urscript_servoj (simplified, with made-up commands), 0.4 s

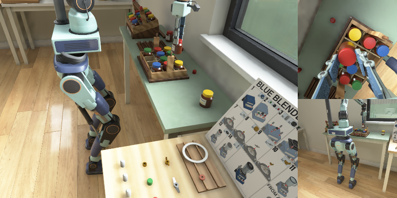R joints -20 34 -47 103 29 55 6, 497 -132 989, 1 -2 -100, -71 -70 1, 43. Torso joints 382. Base. Camera 53 -1123 1395, 23 76 -60, 96 -26 4
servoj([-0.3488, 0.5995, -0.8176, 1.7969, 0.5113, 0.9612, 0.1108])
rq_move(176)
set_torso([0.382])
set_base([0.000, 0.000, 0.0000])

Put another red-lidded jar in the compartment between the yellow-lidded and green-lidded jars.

servoj([-0.3456, 0.6230, -0.7855, 1.8297, 0.5406, 0.9110, 0.1036])
rq_move(199)
